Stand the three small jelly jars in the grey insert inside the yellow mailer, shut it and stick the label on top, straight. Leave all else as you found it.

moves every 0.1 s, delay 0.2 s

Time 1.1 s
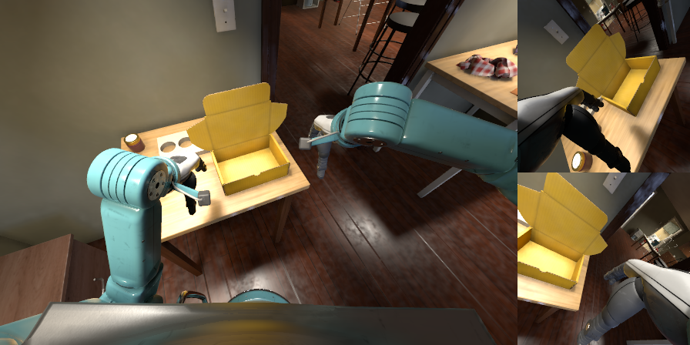C555 R535592328500600500502500600096t515488623i521606624m504606625e605559287 L462603311500600500499500400096t515512623i521394624m504394625e440611249

hold
R512500506503497501500
R529500514508493502500
R543500519511490502500
R547500520512488502500
R546500521512488503500
R546500522512489503500
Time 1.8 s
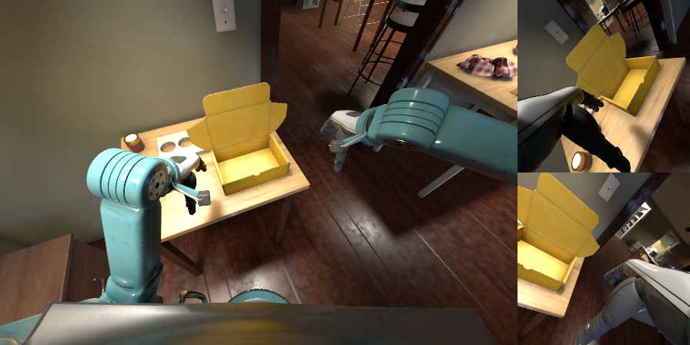C555 R547592335497599511491489599096t515488623i521606624m504606625e615558277 L462603311500600500498500400096t515512623i521394624m504394625e439611249

R546501522512489503500
R546501522512488503500
R534500516510491503500
R516499508
R503500502
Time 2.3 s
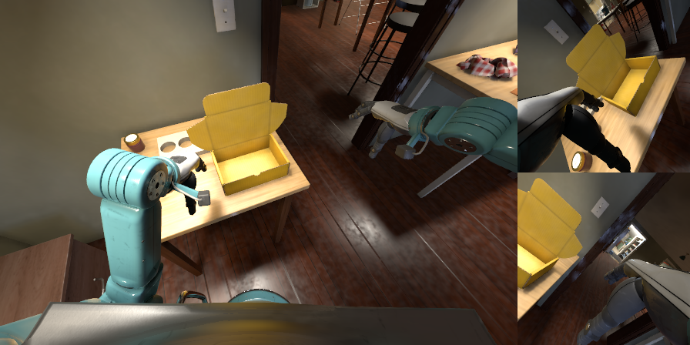C555 R571592346489595530472468591096t515488623i521606624m504606625e629551255 L462603311500600500498500400096t515512623i521394624m504394625e440611249

hold
hold
B501500501
B509498510
B523496524
B538495539
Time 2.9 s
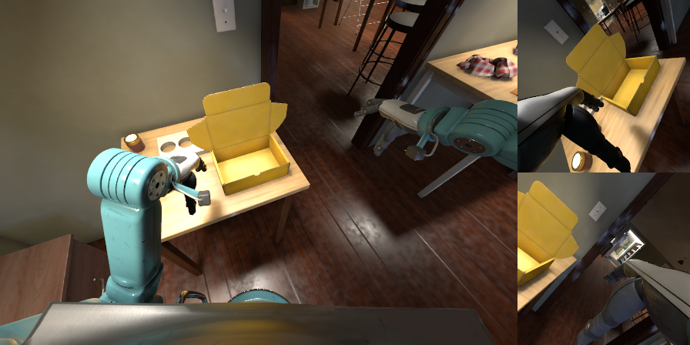C555 R573592348487594532471465589096t515488623i521606624m504606625e630550253 L462603311500600500498500400096t515512623i521394624m504394625e440611249

B550494550
B556493556
B556493556
B551494552
B542495544
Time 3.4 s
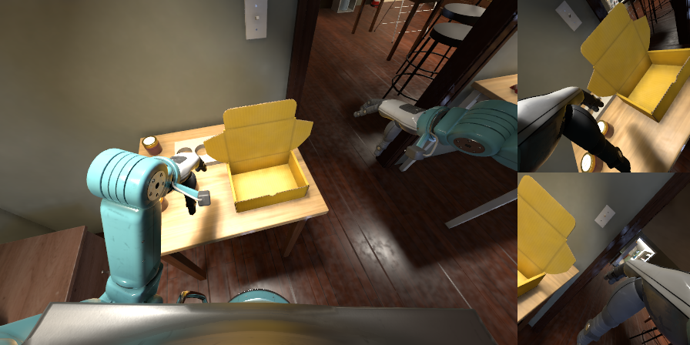C555 R573592347487594532471466589096t515488623i521606624m504606625e630550253 L462603311500600500499500400096t515512623i521394624m504394625e440611249

B529496531
B514498515
R500498497501500500500
R500498497
hold
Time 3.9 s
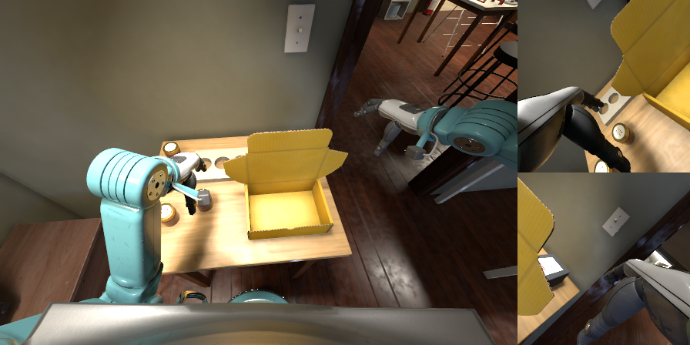C555 R573592347487594532471466589096t515488623i521606624m504606625e630550252 L462603311500600500498500400096t515512623i521394624m504394625e440611248

hold
hold
hold
R496513503506497501500t500501500i500499500m500499500 L501505510501507500500e487499504
R492527505510493502500t500506501i500494501m500493500 L502510520501515501500e475497509
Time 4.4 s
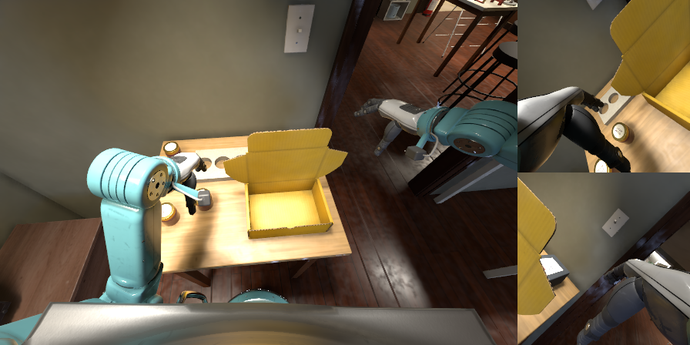C555 R573592347487594532471465589096t515488623i521606624m504606625e631550253 L462603311500600500498500400096t515512623i521394624m504394625e440611249

R488533502508491502500t500511501i500489501m500488500 L502512526501518501500e469494513
R489527499505493501500t500515501i500486501m500488500 L502510527502518500500e470492514
R493516499t500513500i500488500m500488500 L502510526502518500500e476492515
R497506500501499500500t500512500i500489500m500488500 L503509527501519500500e484492515
Rt500506500i500496500m500489500 L503509528501519500500
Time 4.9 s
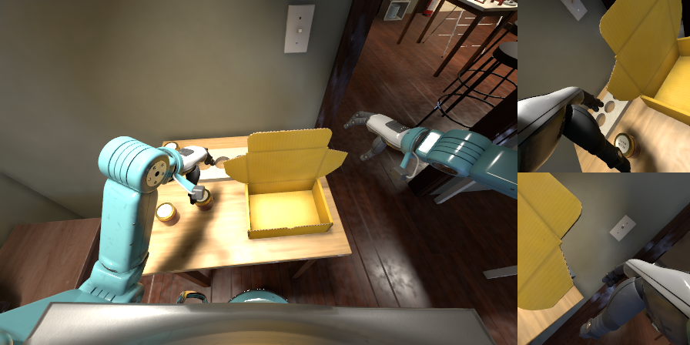C555 R569603349481589541463455581081t515499624i521594626m504595625e629556253 L463607321499600502476501403096t515512623i521394624m504394625e429609254

Rt500506500i500495500m500495500 L503508528501518500500
Rt500503500i500498500m500500499 L503509528501518500500
Rt500512499i500492499m500498499 L502509528500519500500
Rt499500500i500499500m500499500 L502510526500518500500
Rt500508499i500494499m500495500 L502511525501518500500
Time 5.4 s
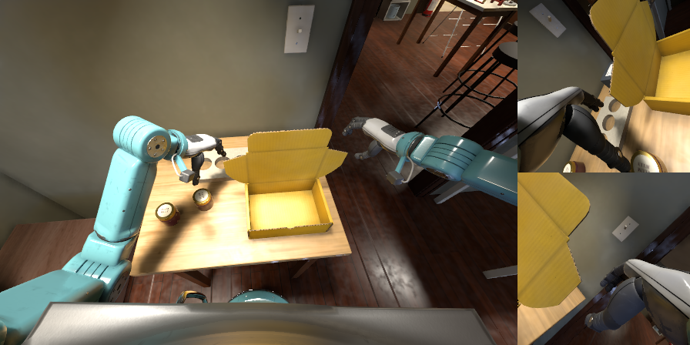C555 R568605349481589541462454581057t515511624i521583626m504583625e629557253 L465612335499600503445502416096t515512623i521394624m504394625e423604263

Rt500496500i500502500m500499500 L502513524501518500500
L501514524501518500500
Rm500501501 L501515522501518500500
L501515521501518500500
L501516519501518501500
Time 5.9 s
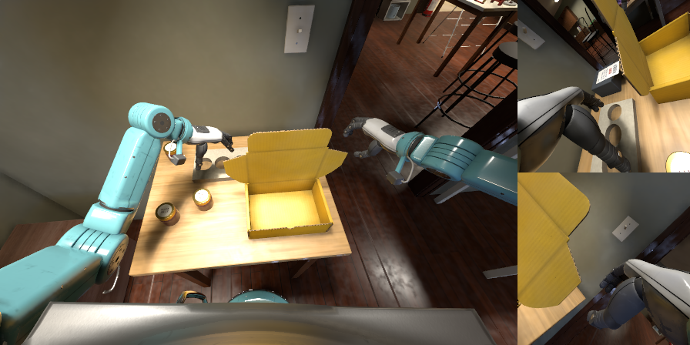C555 R568605349481589541462454581051t515515624i521580625m504581625e629557253 L466618349499600504421502439096t515512623i521394624m504394625e421598274

L501517518500518501500
L501518517500518500500
L501518515501518500500
L501520512501519500500
L500519509501517500500
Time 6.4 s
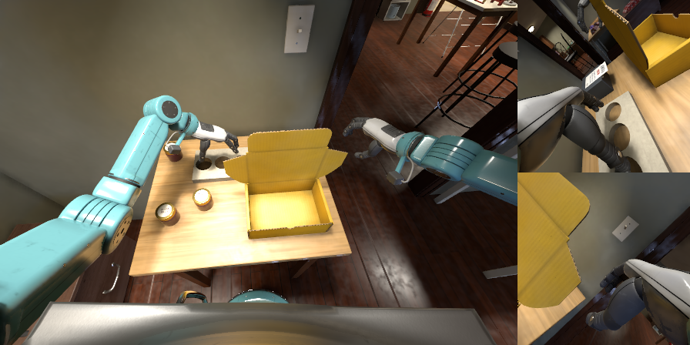C555 R568605349481589541462454581053t515513624i521581625m504581626e629557253 L466627359500600504405501468096t515512623i521394624m504394625e424589285

L500512504501511500500
hold
hold
hold
hold
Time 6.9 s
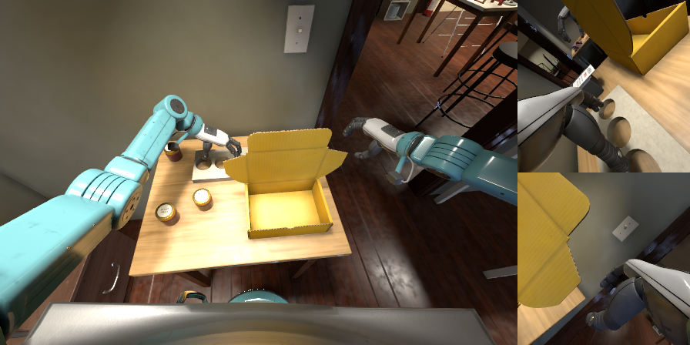C555 R568605349481589541462455581053t515513624i521581625m504581626e629557253 L467634362501600505400502491096t515512623i521394624m504394625e429582292

L499512499t500498501i500502501m500501500
L498523498t500493502i500505501m500503500
L499527498t500498500i500501500m500501500
L500522500t500501500i500499500m500501500
L501512500
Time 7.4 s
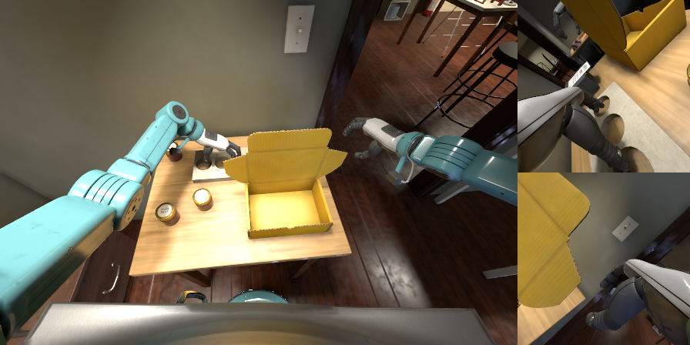C555 R568605349481589541462454581053t515513624i521581625m504581626e629557253 L466640362501600505400502491096t515508624i521398625m504396625e430582292

L500504500
hold
Lt500494501i500504501m500503500
Lt500492501i500506501m500505500
Li500506500m500505500
Lt500495500i500504500m500505500
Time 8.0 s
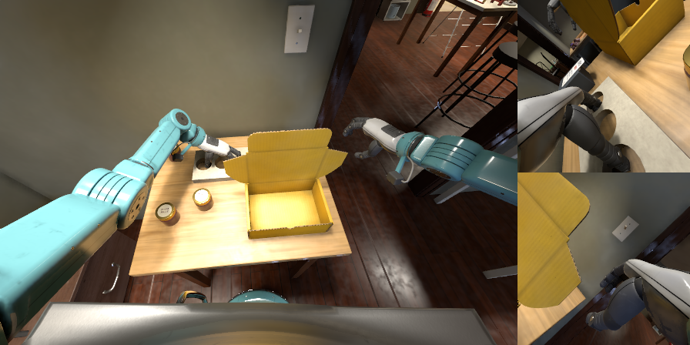C555 R568605349481589541462454581053t515513624i521581625m504581626e629557253 L466645362501600505400502491096t515509624i521397625m504396625e432582293

Lt500495500i500504500m500505500
Lt500495500i500505500m500505500
Lt500495500m500505500
Lt500495500i500504500m500505500
Lt500495500i500504500m500505500
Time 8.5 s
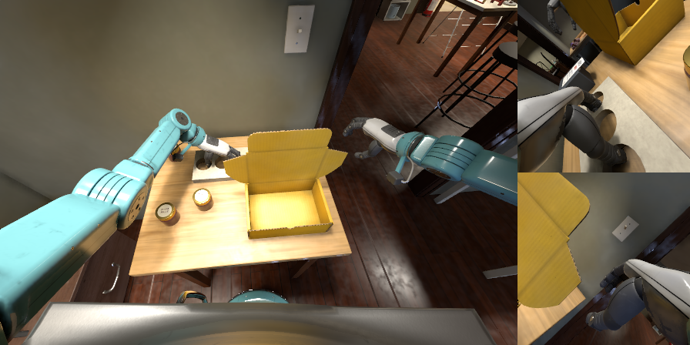C555 R568605349481589541462454581053t515513624i521581625m504581626e629557253 L466645362501600505400501491081t515501624i521406626m504405625e432582293

Lt500499500i500499500m500505500
Lt500495501i500501500m500501500
Lt500488501i500505501m500502500
Lt500482500i500510500m500504499
Lt501482500m500505500
R500500500 L500500500i500509500
L500498500t501483500i500510500m500506500
L500493500
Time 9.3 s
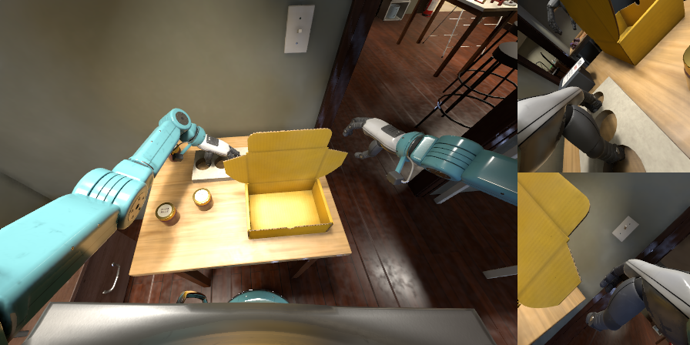C555 R568605349481589541462454581053t515513624i521581625m504581626e629557253 L466645362501600505400501491073t515497625i521410626m504409625e432582293

L500484500
L500478500
L500483500
hold
hold
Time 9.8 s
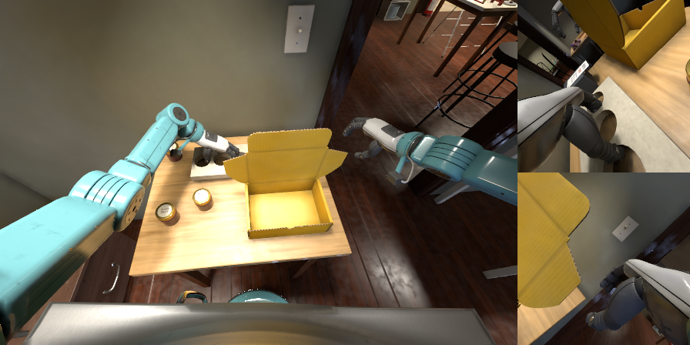C555 R568605349481589541462454581053t515513624i521581625m504581626e629557253 L466639362501600505400502491072t515497625i521410625m504409625e430583292

hold
L486486492
L472473482500501500500
L462472472
L461478465500502499500
